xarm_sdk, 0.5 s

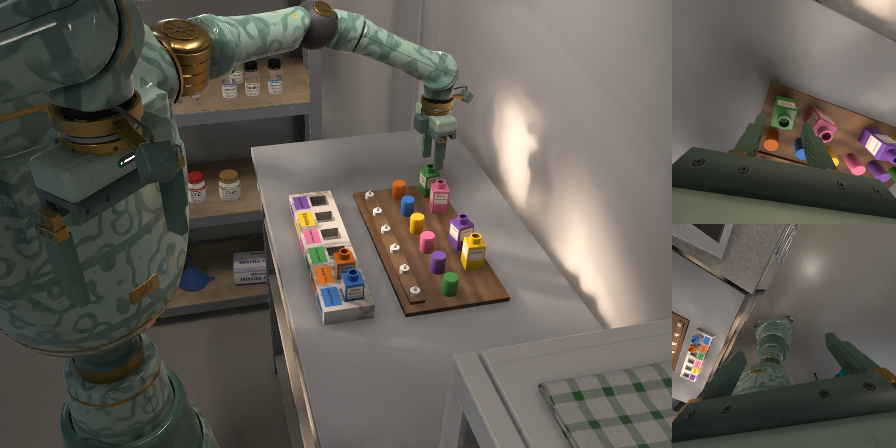R 408 -202 500, 0 0 -100, 0 -100 0, 110. L 297 729 105, 1 0 -100, 79 -62 1, 50. Base. Camera 822 -502 879, -44 68 -59, 84 54 0
right.set_servo_cartesian([408.3, -201.9, 499.7, 180.0, 0.1, 0.0])
right.set_gripper_position(850)
left.set_servo_cartesian([296.7, 729.0, 105.4, 179.7, -0.3, 52.0])
left.set_gripper_position(384)
base.move(0.0, 0.0, 0.0)

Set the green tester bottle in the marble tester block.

right.set_servo_cartesian([408.5, -202.2, 499.6, 180.0, 0.1, 0.0])
left.set_servo_cartesian([295.3, 727.2, 58.9, 179.7, -0.4, 52.0])
base.move(0.1, 0.0, 0.0)
